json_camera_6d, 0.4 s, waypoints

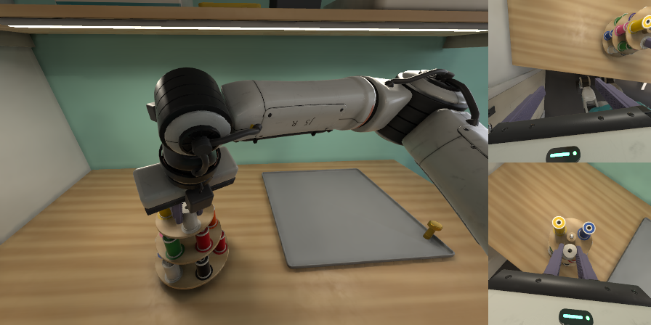R -113 101 372, -26 56 78, 84 -27 47, 30. L -355 101 174, 0 87 50, 94 -17 29, 128. Base. Head -20 30. Camera 472, 0 -87 -50
{"right": {"position": [-0.113, 0.101, 0.372], "rotation": [-0.481, -0.778, 0.404, 0.839, -0.274, 0.471], "gripper": 0.030}, "left": {"position": [-0.355, 0.101, 0.174], "rotation": [-0.340, -0.470, 0.815, 0.940, -0.171, 0.294], "gripper": 0.128}, "base": [0.000, 0.000, 0.000], "head": [-0.346, 0.523]}

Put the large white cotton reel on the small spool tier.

{"right": {"position": [-0.113, 0.102, 0.373], "rotation": [-0.481, -0.777, 0.405, 0.838, -0.273, 0.472], "gripper": 0.042}, "left": {"position": [-0.355, 0.101, 0.174], "rotation": [-0.340, -0.470, 0.815, 0.940, -0.171, 0.294], "gripper": 0.128}, "base": [0.000, 0.000, 0.000], "head": [-0.344, 0.524]}
